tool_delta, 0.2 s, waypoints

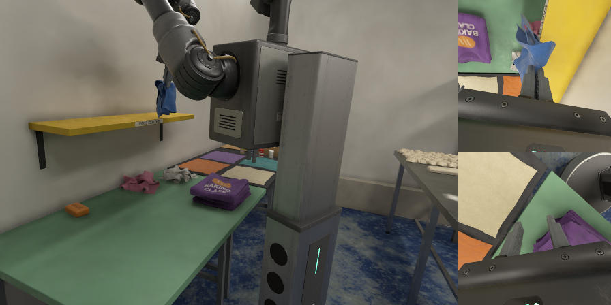R 130 325 1270, 0 100 0, 42 0 -91, 42. L -251 -9 1097, -24 96 15, -87 -28 41, 4. Base. Camera 467, 1 23 97, 100 -6 0

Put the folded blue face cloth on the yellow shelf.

R499500499500500499500 L433497515500500500496 B500500500
